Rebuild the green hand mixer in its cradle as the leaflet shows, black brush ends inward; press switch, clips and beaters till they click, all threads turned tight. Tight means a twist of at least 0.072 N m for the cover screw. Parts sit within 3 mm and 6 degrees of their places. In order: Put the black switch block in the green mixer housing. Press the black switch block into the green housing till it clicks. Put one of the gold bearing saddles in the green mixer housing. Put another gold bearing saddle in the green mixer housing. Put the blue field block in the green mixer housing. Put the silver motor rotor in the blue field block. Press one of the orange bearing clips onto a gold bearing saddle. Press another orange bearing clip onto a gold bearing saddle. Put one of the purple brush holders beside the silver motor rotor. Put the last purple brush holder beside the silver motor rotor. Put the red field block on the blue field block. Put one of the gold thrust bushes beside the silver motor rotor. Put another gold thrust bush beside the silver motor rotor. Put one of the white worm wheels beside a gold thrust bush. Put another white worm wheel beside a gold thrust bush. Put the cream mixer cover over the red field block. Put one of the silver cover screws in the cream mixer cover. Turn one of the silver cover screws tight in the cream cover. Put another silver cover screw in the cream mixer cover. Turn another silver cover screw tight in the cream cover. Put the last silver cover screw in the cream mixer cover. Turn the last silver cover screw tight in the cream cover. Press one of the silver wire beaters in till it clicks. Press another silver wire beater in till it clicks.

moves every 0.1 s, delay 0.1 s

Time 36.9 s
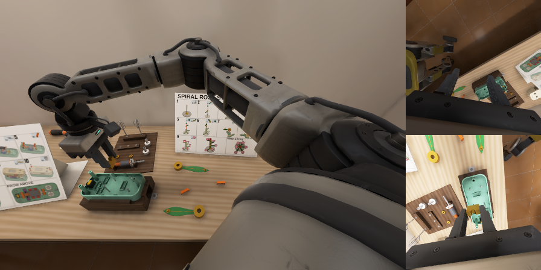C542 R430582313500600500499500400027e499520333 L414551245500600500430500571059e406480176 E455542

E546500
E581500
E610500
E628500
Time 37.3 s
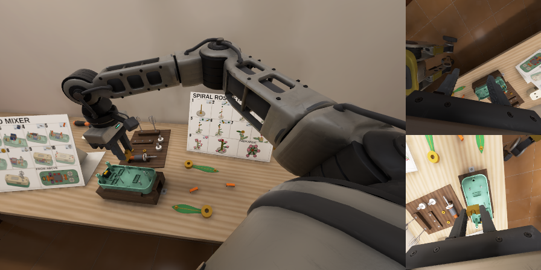C542 R444582323500600500484500401027e515520332 L417551259500600500441500581059e399480191 E464542

E630500
E615500
E586500
E550500
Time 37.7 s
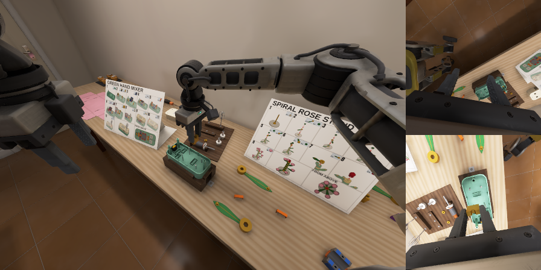C542 R500582339500600500435500424027e566520310 L444552297500600500491500600059e393480249 E495542

hold
hold
hold
hold
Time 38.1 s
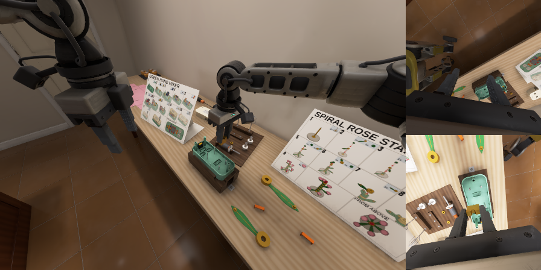C542 R519582337500600500423500436027e578520297 L457551306500600500509500600059e398480267 E505542

hold
hold
R490501509
R479503519
R468505527
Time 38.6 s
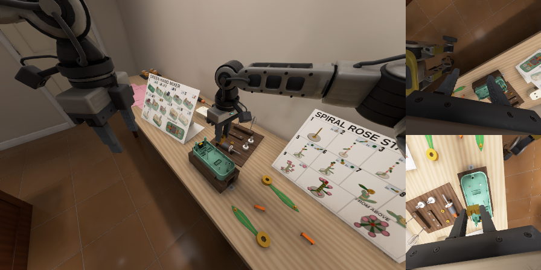C542 R516582340500600500423500436027e576520298 L457551306500600500509500600059e398480267 E505542

R464508532
R470519527
R480530519
R491534510
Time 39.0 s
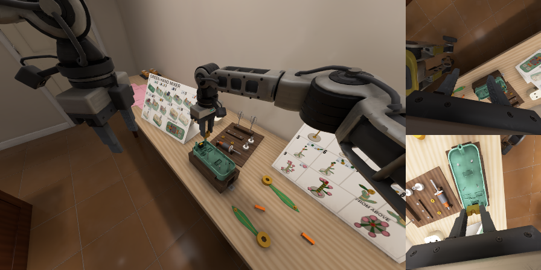C542 R503588351500600499423499436027e556525301 L457552306500600500509500600059e399480267 E505542

R497533503
R500530501
R500525500
R500514500
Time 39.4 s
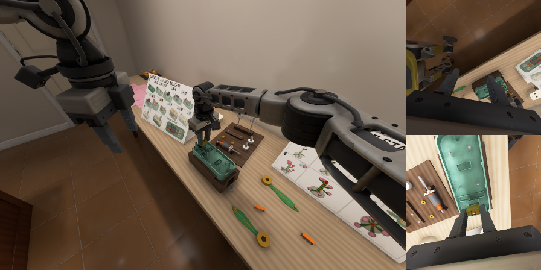C542 R502602353500600500423500436027e550533301 L457551306500600500509500600059e398480267 E505542

hold
hold
R501504500
R501509500
